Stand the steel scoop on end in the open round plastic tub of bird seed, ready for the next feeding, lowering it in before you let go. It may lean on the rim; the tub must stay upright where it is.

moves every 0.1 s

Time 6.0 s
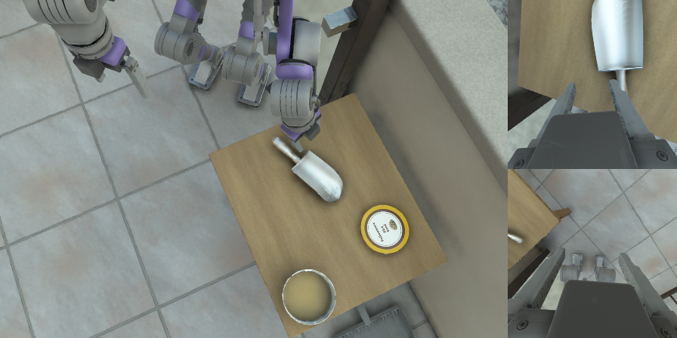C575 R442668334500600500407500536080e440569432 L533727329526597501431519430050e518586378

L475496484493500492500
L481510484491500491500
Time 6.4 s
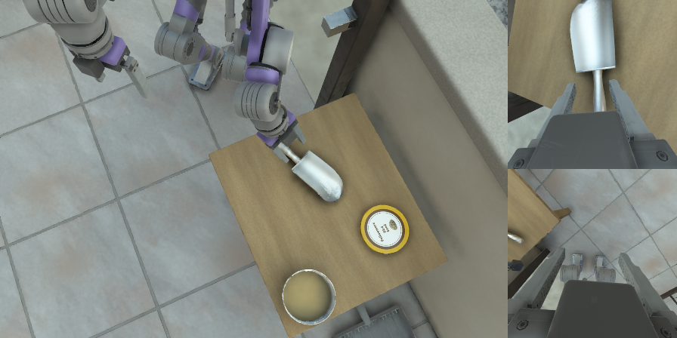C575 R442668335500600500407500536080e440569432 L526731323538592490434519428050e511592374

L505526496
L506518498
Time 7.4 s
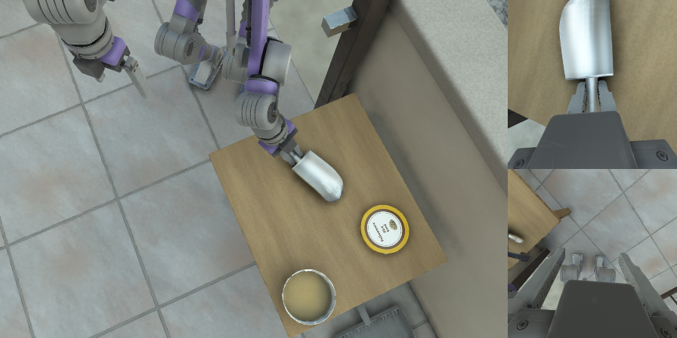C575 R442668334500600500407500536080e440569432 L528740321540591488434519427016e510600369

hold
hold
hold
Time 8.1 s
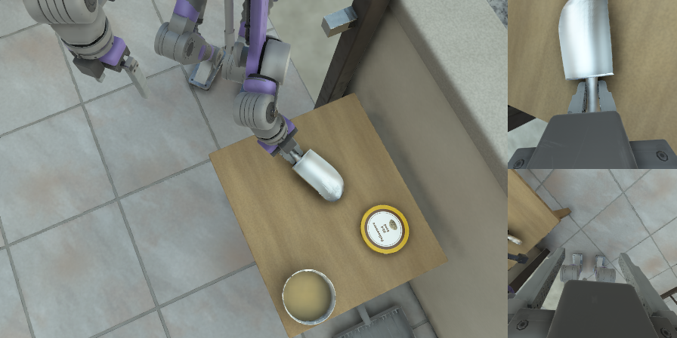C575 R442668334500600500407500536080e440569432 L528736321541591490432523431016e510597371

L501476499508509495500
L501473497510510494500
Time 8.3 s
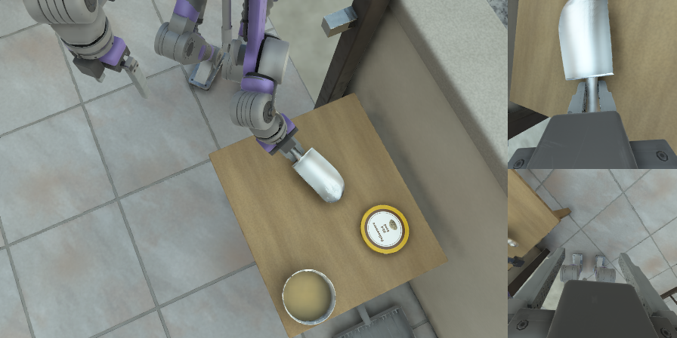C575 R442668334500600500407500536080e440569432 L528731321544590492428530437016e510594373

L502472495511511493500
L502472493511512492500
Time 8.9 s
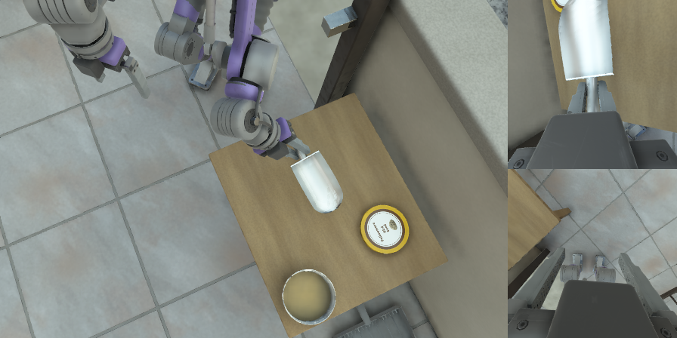C575 R442668334500600500407500536080e440569432 L529713316557582501422554470016e510588378

L501477487511513492500
L501478486511513493500
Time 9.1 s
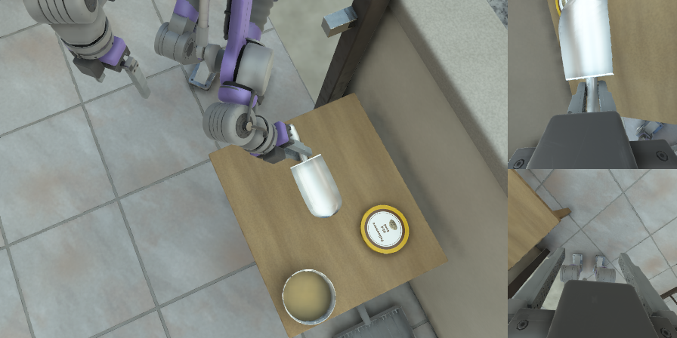C575 R442668334500600500407500536080e440569432 L529707313562578502423561482016e509588379

L501479485511512493500
L501479485511512492500
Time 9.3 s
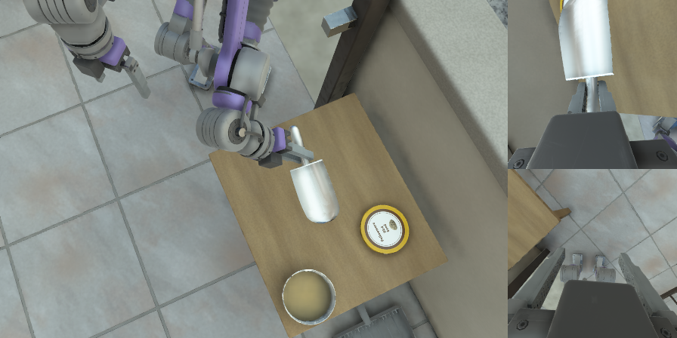C575 R442668334500600500407500536080e440569432 L529703310566575502425566495016e509588379

L501480484511513492500
L501482482511513493500
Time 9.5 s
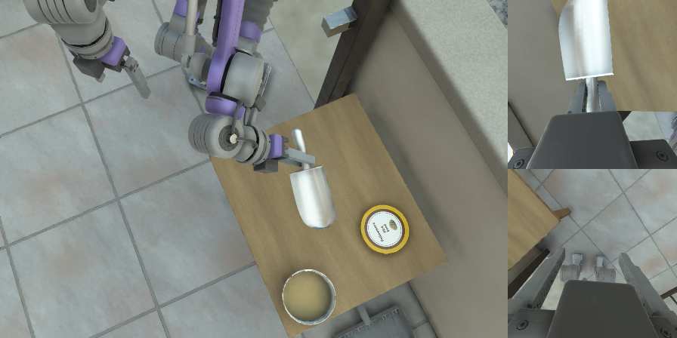C575 R442668334500600500407500536080e440569432 L529698306571571502429570508016e508589378

L501483481511512493500
L501483482511512493500
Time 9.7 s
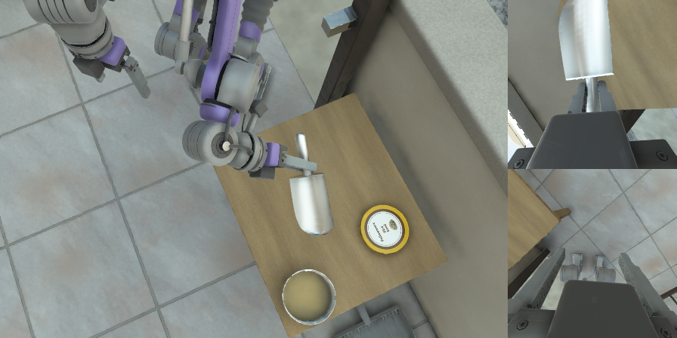C575 R442668334500600500407500536080e440569432 L530694302574567501434573521016e507590377

L501484481511512492500
L501485480511513492500
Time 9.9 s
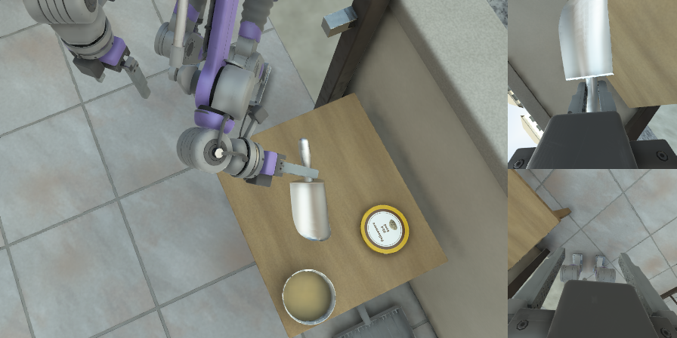C575 R442668335500600500407500536080e440569432 L530691298578562500441574533016e506592376

L500485479511513493500
L500486479511512493500
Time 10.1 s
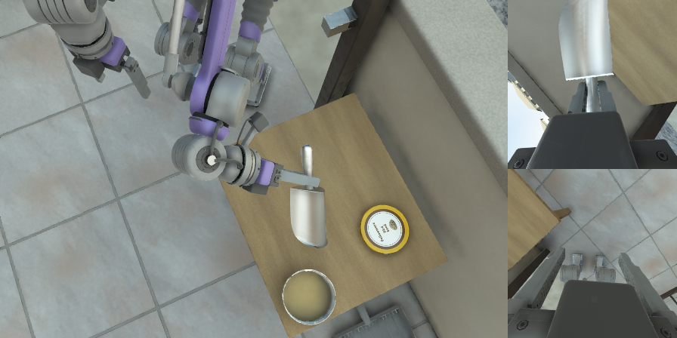C575 R442668334500600500407500536080e440569432 L530688294581558497449573545016e506594375

L501487479511512492500
L501488479511513492500
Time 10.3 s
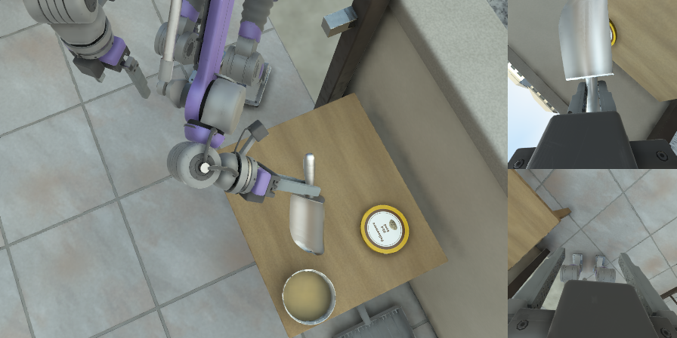C575 R442668334500600500407500536080e440569432 L530685289584554495458572556016e505596373

L500489478511513493500
L500490478511513493500
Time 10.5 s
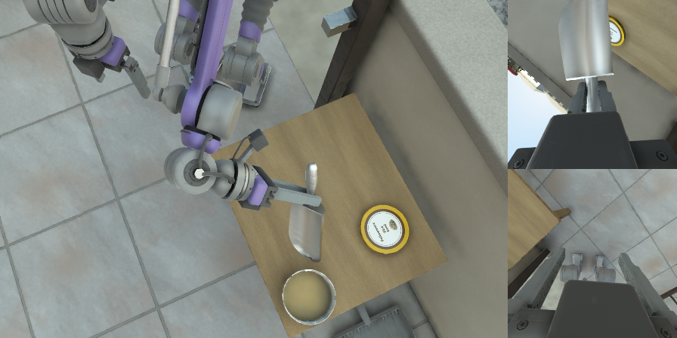C575 R442668334500600500407500536080e440569432 L530682284586550491468568566016e504598372

L500491478511512493500
L500491477511512493500
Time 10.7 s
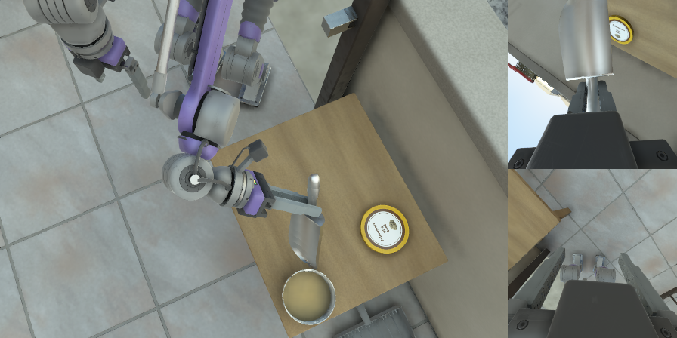C575 R442668334500600500407500536080e440569432 L530680279588546487478564574016e504600371

L500492477511513493500
L500493477511513493500
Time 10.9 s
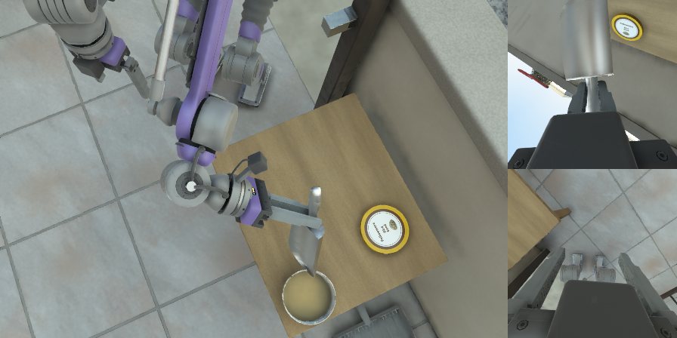C575 R442668334500600500407500536080e440569432 L530678274589543482489558581016e504602370

L500493477511512492500
L499494477511513492500
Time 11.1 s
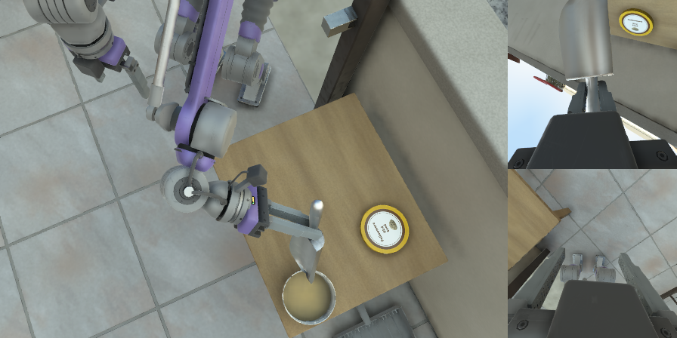C575 R442668334500600500407500536080e440569432 L530677269589539477500551586016e503604369

L499495477511513493500
L499496477511512493500
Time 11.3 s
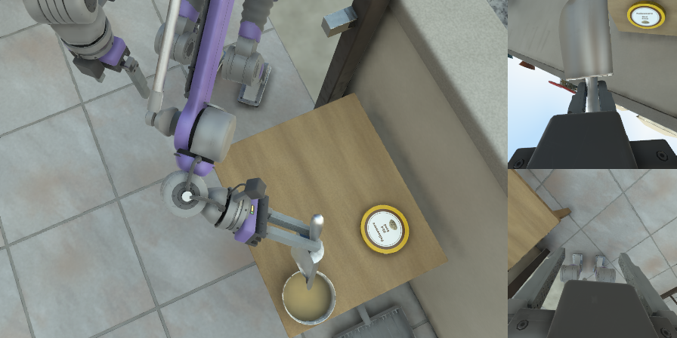C575 R442668334500600500407500536080e440569432 L529676264589536472511543590016e503606368

L499497477511512493500
L499497476511513493500
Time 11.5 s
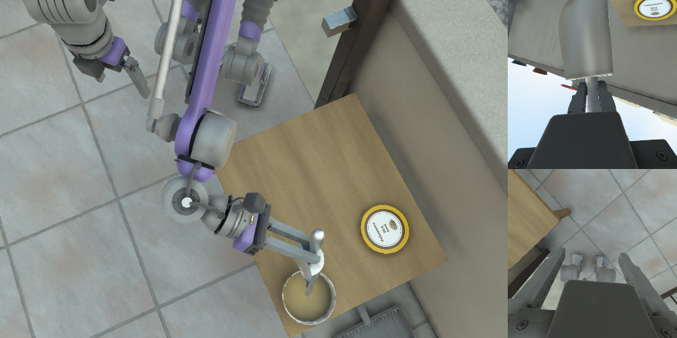C575 R442668334500600500407500536080e440569432 L529675258588534467521534592016e503608367

L499498477511513493500
L499499477511513493500
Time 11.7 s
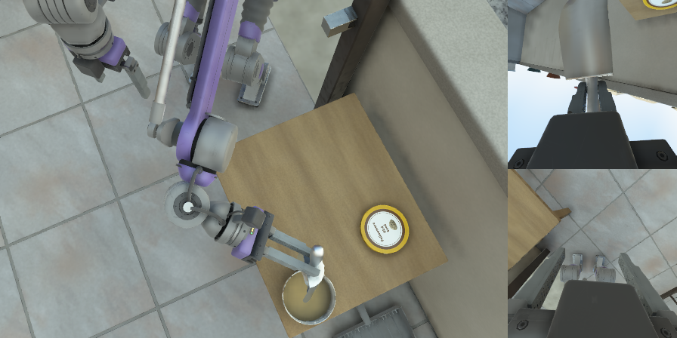C575 R442668334500600500407500536080e440569432 L529675253586532461532524592016e504609366

L499500477511513493500
L499500478511512493500
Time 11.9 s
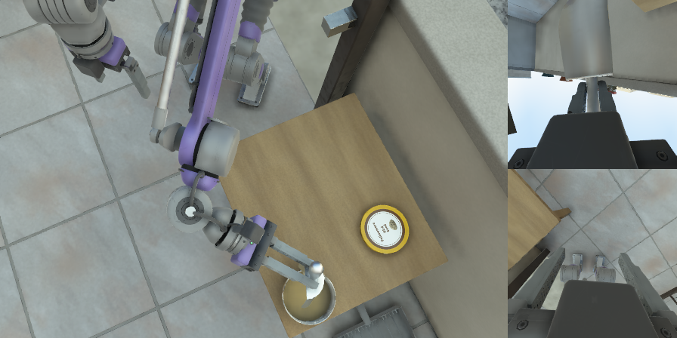C575 R442668334500600500407500536080e440569432 L529675248584531456542514590016e504611365

L499500480510511494500
L499501483508509495500
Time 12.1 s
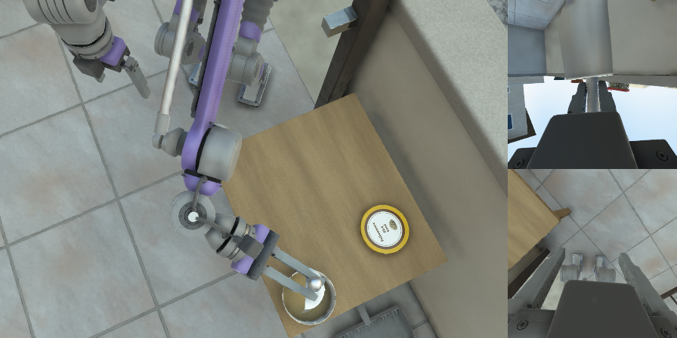C575 R442668334500600500407500536080e440569432 L528675243582531451550505587016e504613364

L499501489506507496500
L499501493504504497500
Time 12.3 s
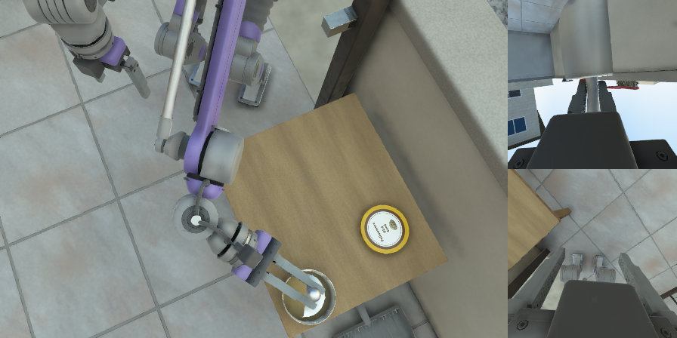C575 R442668334500600500407500536080e440569432 L528675241580531448555499584016e505613364

L499500497501502499500
hold
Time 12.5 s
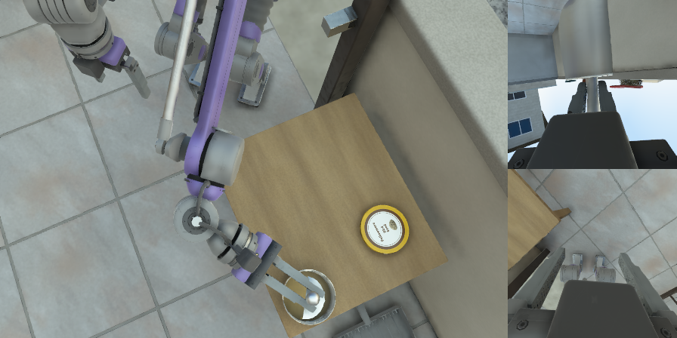C575 R442668334500600500407500536080e440569432 L528675240579531447556498583016e505614363

hold
hold
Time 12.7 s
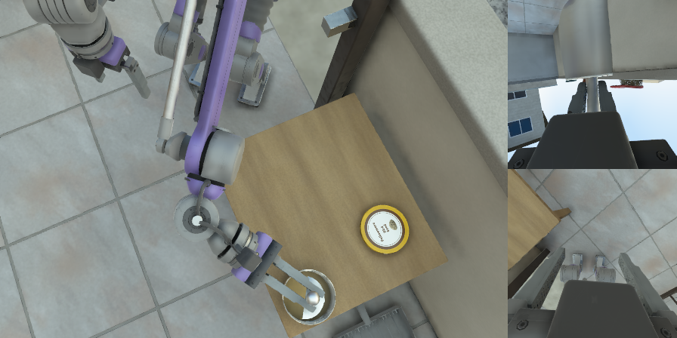C575 R442668334500600500407500536080e440569432 L528675240579531447556498583016e505614363

L500505500
L501511500501500500500
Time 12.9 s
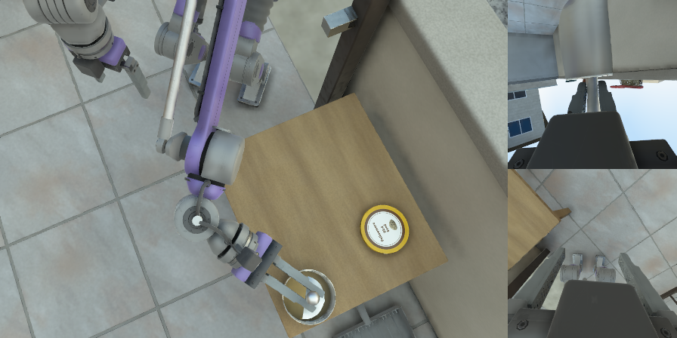C575 R442668334500600500407500536080e440569432 L528676240579531447556498583016e505614363

L501519500
L500527500501500500500
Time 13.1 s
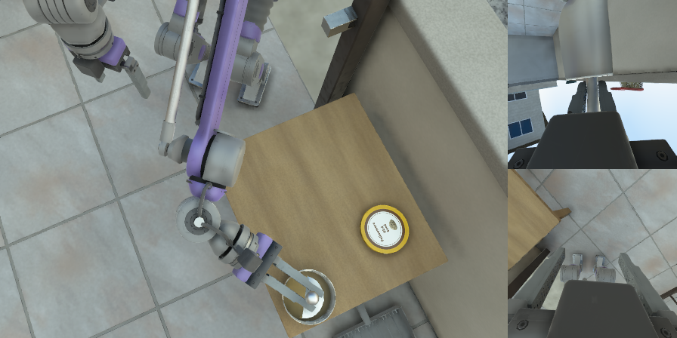C575 R442668334500600500407500536080e440569432 L528680240579531447556497583016e505616362

L500532500
L500533500
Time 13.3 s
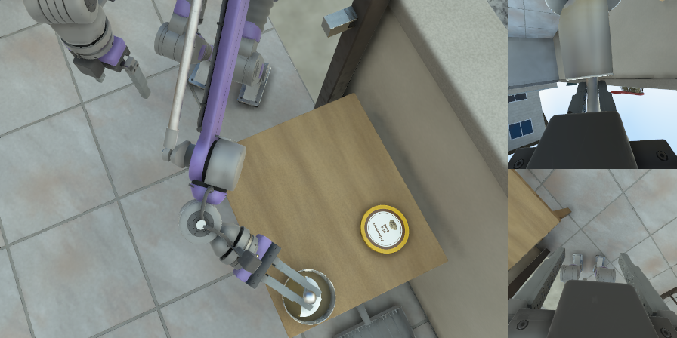C575 R442668334500600500407500536080e440569432 L528687240579531448556497583016e504621361

L500530500
L500527500
